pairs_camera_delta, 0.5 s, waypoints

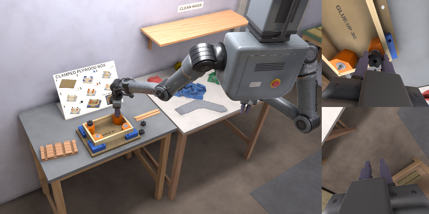R 511 26 1893, -9 76 64, 100 8 4, 22. L -275 35 1961, -8 76 64, -2 -65 76, 33. Base. Camera 1420, 8 -76 -64

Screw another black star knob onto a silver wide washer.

R: position x=+0 y=+0 z=+0 | L: position x=+1 y=+0 z=+1 rotation rx=-5.7 ry=+52.1 rz=+44.0 grip=-33 | base forward=+0 left=+0 turn_left=+0.0
